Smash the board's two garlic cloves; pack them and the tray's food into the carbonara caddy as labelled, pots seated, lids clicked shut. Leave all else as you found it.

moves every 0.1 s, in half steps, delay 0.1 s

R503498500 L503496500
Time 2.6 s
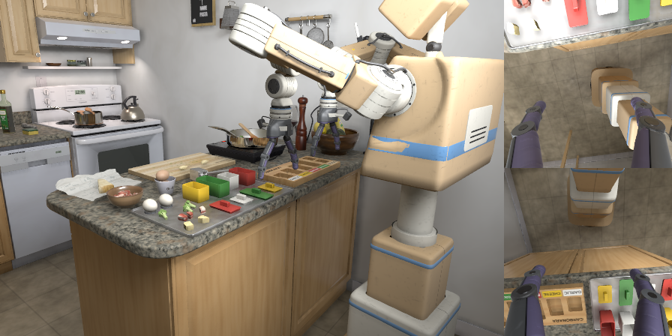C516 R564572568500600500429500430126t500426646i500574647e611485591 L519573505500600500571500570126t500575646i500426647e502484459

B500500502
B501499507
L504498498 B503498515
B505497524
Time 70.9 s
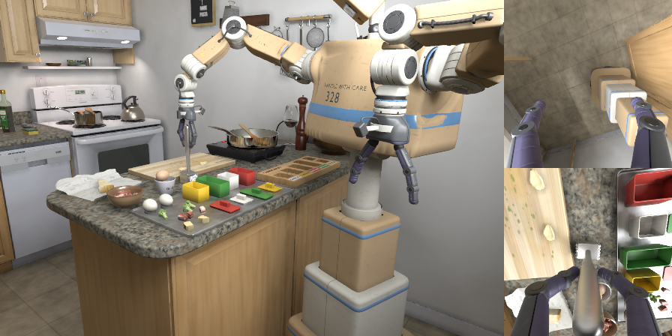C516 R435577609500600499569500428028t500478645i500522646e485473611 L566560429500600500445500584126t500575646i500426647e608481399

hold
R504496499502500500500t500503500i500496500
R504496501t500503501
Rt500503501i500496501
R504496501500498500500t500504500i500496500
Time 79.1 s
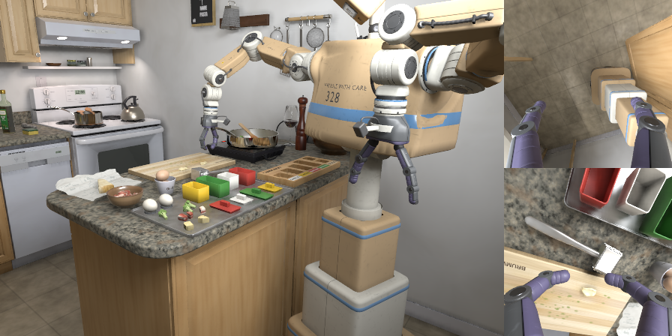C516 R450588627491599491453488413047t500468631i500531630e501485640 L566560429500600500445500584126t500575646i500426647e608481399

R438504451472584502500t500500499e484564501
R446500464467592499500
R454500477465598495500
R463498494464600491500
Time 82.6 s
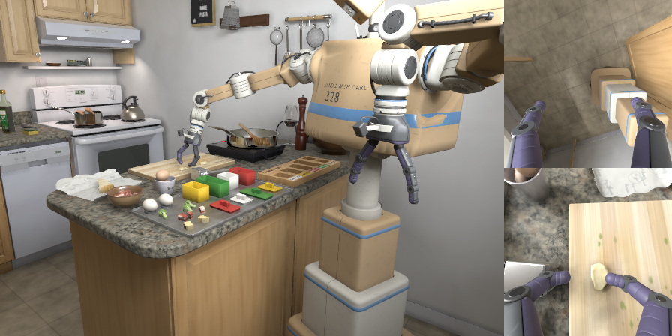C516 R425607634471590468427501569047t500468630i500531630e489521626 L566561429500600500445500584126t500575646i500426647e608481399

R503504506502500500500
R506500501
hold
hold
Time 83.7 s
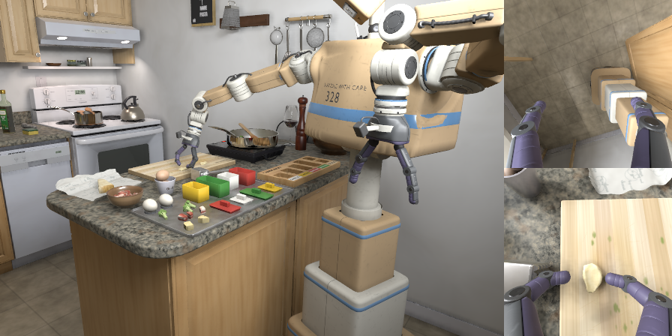C516 R425608635471591469427500569047t500468630i500531630e488523624 L566560429500600500445500584126t500575646i500426647e608481399

R500520502t500504500i500497500
R502504500500498502500t500502499i500496499
Rt500507498i500490497
Rt500507498i500488497
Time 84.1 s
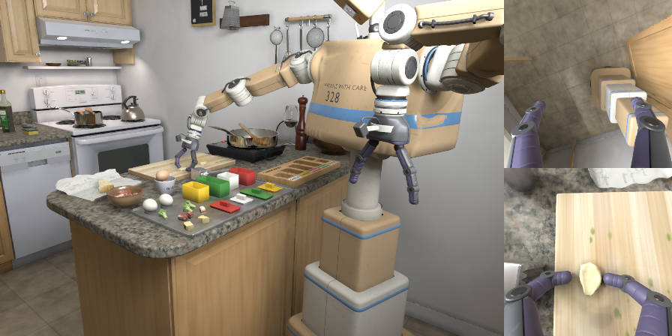C516 R424612636471591469427500568041t500470630i500528630e488526622 L566560429500600500445500584126t500575646i500426647e608481399

Ri500491498
Rt500505500i500493499
R504496499t500505499i500494499
Rt500506499e503496506
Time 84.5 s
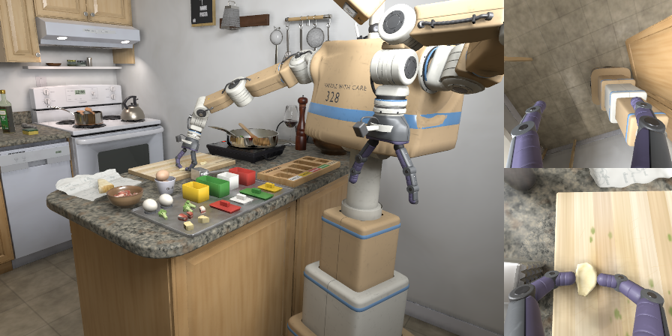C516 R424612636471591469427500568027t500476628i500519628e488526622 L566560429500600500445500584126t500575646i500426647e608481399

Rt500506499i500493498e506492513
Rt500506499i500492498e507488517
R504488499t500506499
R506478497i500491497
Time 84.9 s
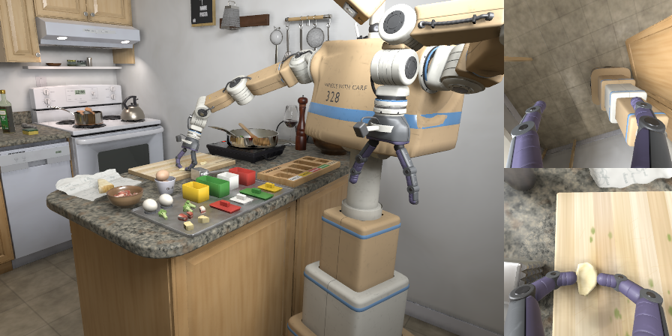C516 R424612636471591469427500568026t500477629i500520629e489524626 L566560429500600500445500584126t500575646i500426647e608481399

R515466492498502500500i500492497
R526454484t500504499i500495498
R540442473t500503499
R551440462i500496499
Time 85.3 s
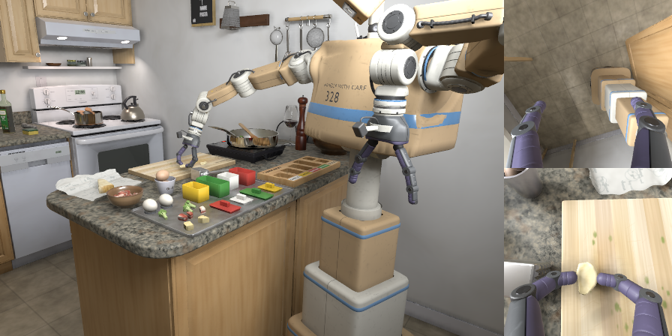C516 R427606634471591469428500569026t500477630i500520629e497513638 L566560429500600500445500584126t500575646i500426647e608481399

R565448447497504507500t500504498i500495498
R577468435492512511500t500505498i500494498e562422547
R587484425486516514500i500492497e560440535
R589490423484518515500t500506497i500491496e560470531
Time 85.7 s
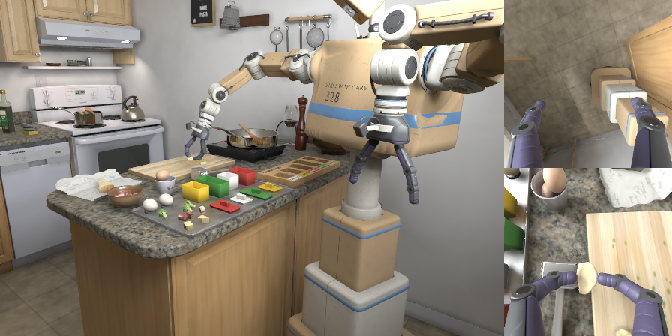C516 R440597623464588469432497573026t500477630i500520630e510496648 L566560429500600500445500584126t500575646i500426647e608481399

R589494425484518515500i500490496e559490529
R587494424484518515500i500492496e546500521
R589496425486518514500t500503499i500495498e528502512
R587494425486516516500i500496498e507508503
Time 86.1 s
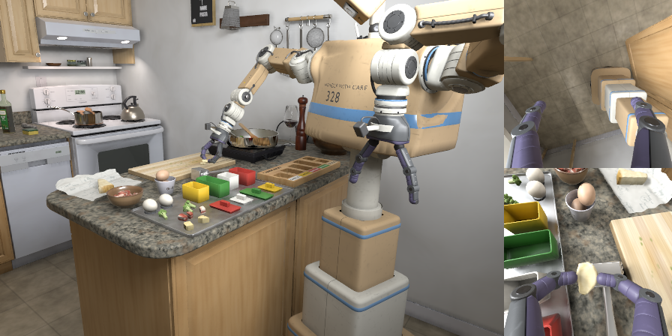C516 R457596608450580467443498582025t500478630i500520630e520495653 L566560429500600500445500584126t500575646i500426647e607481399

R582498426486516516500e477522494
R573506434488516514500i500495498e444548476
R554522457492514511500t500504498i500494497
R533536479t500505498i500493497
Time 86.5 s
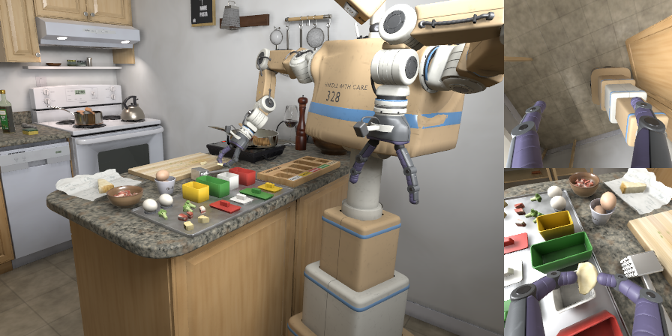C516 R472597594439572467453500588026t500477630i500520630e511503649 L566561429500600500445500584126t500575646i500426647e607481399

R515532492i500492497
R505516495i500493497
Rt500503499i500496499
hold
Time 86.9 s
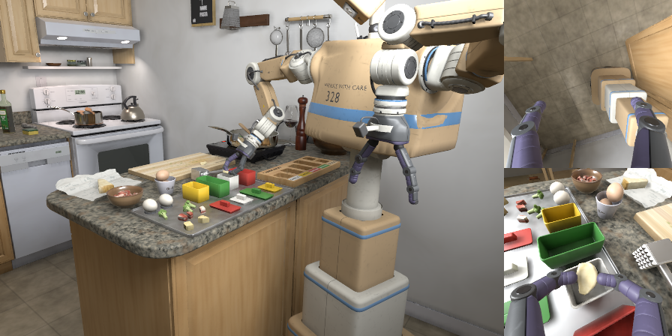C516 R475602592437571468454500589026t500477630i500520629e506510646 L566560429500600500445500584126t500575646i500426647e607481399

R502496500
Ri500495498
hold
hold
hold
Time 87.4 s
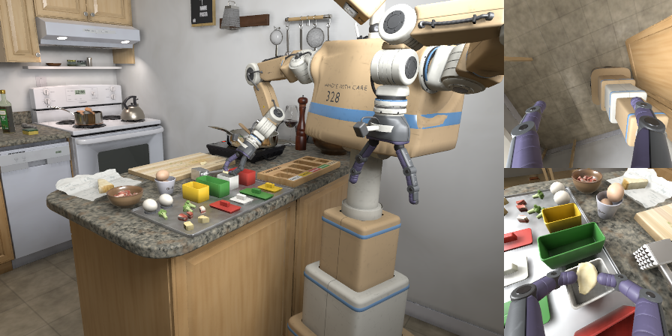C516 R475602592437570468454500589026t500477630i500520630e506510646 L566560429500600500445500584126t500575646i500426647e608481399

hold
R500498502
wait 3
R502496500t500501499i500498499
Rt500499500i500501500
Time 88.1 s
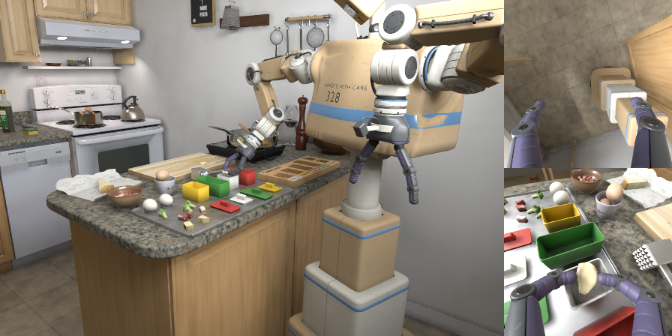C516 R475602593437570468454500589026t500477630i500520630e506509646 L566560429500600500445500584126t500575646i500426647e607481399

R502494500t500497500i500502500
R502490500500500498500t500496500i500504500
R501476504505498493500t500490501i500511500e523458517 Le498502500
R498464511510494486500t500492501i500510500
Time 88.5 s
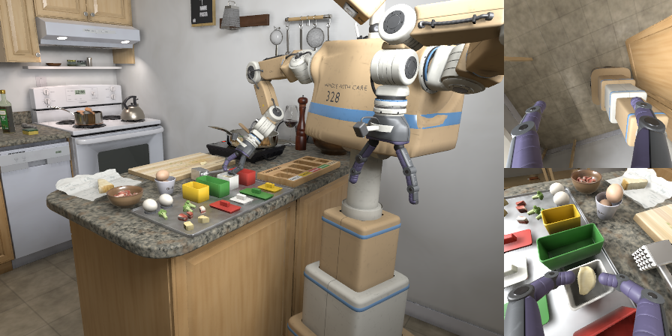C516 R474601593438571468454500589032t500474630i500523630e507508646 L566560429500600500445500584126t500575646i500426647e607481399

R494470523512492484500t500495500i500507500
R489482534510494486500
R488492540508494487500t500501499
R486492543510494486500e545478517
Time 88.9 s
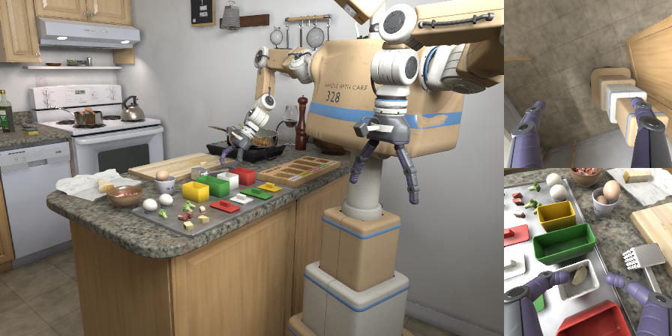C516 R472597599447580471450498586047t500467630i500531630e516494651 L566560429500600500445500584126t500575646i500426647e607481399

R485492543510494488500e571514527
R488496538508496489500e580546530
R493500535508496489500e558548519
R493500533508494489500e528532508
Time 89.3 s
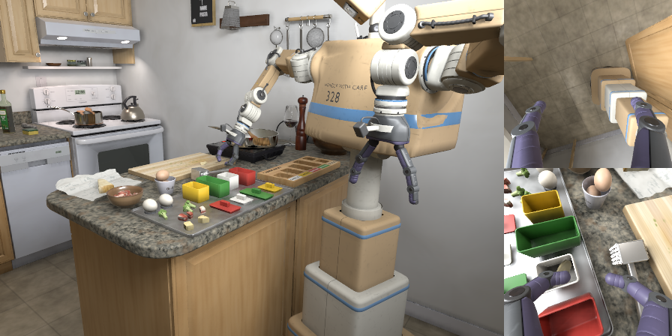C516 R469596608455585475447497585047t500468630i500531630e531499656 L566560429500600500445500584126t500575646i500426647e607481399

R489498534508494489500e504516501
R486498537508496487500e489508498
R479498558513492482500
R470498582519490477500
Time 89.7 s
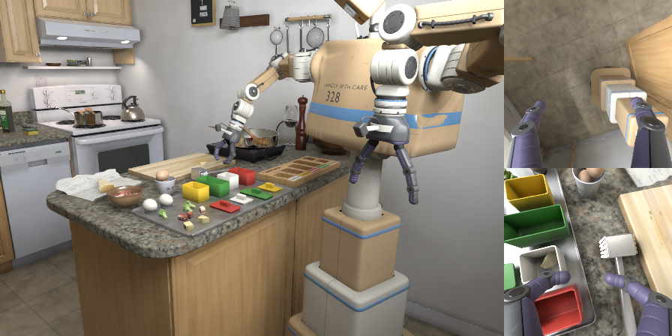C516 R466597617464591478443497582047t500468630i500531630e530501656 L566560429500600500445500584126t500575646i500426647e607481399

R465498597522488472500
R463500597522488470500
R461500599522488470500
R463500597522488472500
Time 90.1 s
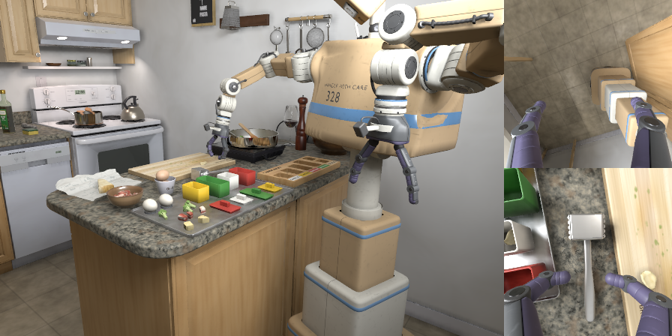C516 R458597637485598490435498576047t500468630i500531630e516501651 L566560429500600500445500584126t500575646i500426647e607481399

R465504587522488474500
R469510574521488477500
R472518563517490481500
R474530551510496488500
